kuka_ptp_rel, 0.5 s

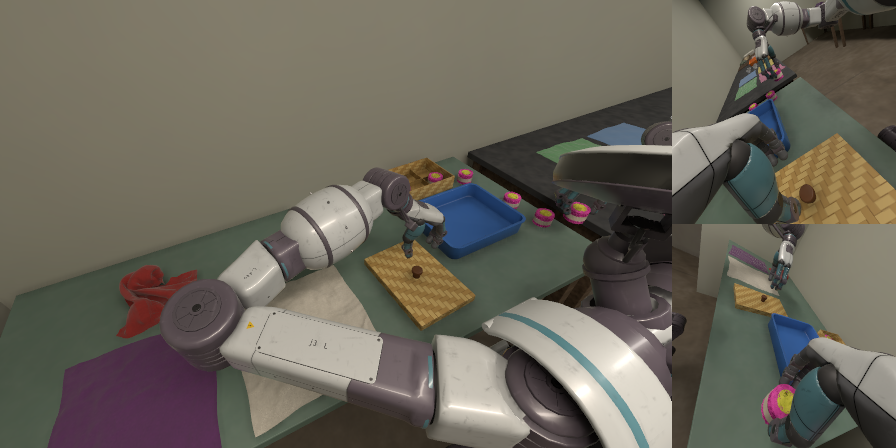R joints -7 67 64 128 108 -84 -34, 444 -468 139, 0 -1 -100, 57 82 -1, 51, tips 21 20 153, 30 92 155, 6 93 154. L joints 129 55 -86 130 105 -58 -14, 531 49 142, 0 0 -100, -4 100 0, 62, tips 21 -17 153, 30 -99 155, 6 -99 155. Torso joints 281. Base. Camera 47 497 773, 70 -29 -65, -42 -90 -5

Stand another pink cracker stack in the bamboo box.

R: PTP_REL {A1 1.40, A2 15.87, A3 -10.76, A4 -7.91, A5 1.60, A6 13.25, A7 0.99}
R: GRIP(36.7)
L: GRIP(62.2)
